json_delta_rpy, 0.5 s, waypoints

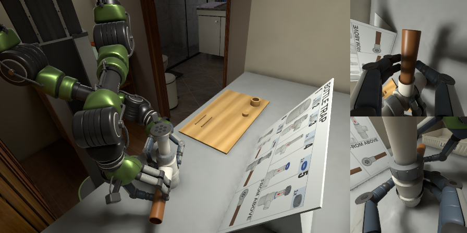R 515 116 86, 88 -34 -34, -36 -93 0, 49, tips 0 -33 144, 12 33 146, -12 33 146. L 594 44 90, 42 48 -77, -50 -58 -64, 24, tips 0 21 144, 12 -21 146, -12 -21 146. Base. Camera 890 -50 544, -70 40 -59, 55 83 -10

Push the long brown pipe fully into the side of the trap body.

{"right": {"position": {"x": 4.2, "y": -3.4, "z": -0.2}, "rotation": {"roll": 0.0, "pitch": -0.1, "yaw": -0.3}, "grip": 0.28, "thumb": {"thumb_x": 0.0, "thumb_y": 32.2, "thumb_z": -11.0}, "index": {"index_x": 0.0, "index_y": -26.0, "index_z": -7.0}, "middle": {"middle_x": 0.0, "middle_y": -27.8, "middle_z": -8.3}}, "left": {"position": {"x": -9.0, "y": 7.9, "z": -2.4}, "rotation": {"roll": 0.3, "pitch": 0.4, "yaw": 0.2}, "grip": 0.08, "thumb": {"thumb_x": 0.0, "thumb_y": -30.0, "thumb_z": -15.0}, "index": {"index_x": 0.0, "index_y": 25.0, "index_z": -10.0}, "middle": {"middle_x": 0.0, "middle_y": 24.0, "middle_z": -10.0}}, "base": {"forward": -0.7, "left": -0.2, "turn_left": 0.0}}
